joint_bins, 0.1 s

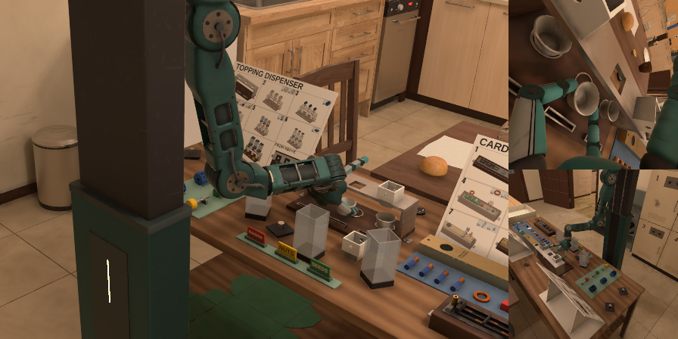R joints 23 4 86 44 -75 20, 551 -84 69, 82 -8 -57, 19 -89 41, 107, tips 0 -36 151, 100 58 134, -30 17 153. Torso joints 725. Base. Camera -810 -867 883, 70 57 -43, 65 -76 6

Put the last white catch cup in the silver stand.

127 133 120 128 131 127 160 128 128 128 128 128 128 128 128 128 128 128 128 128
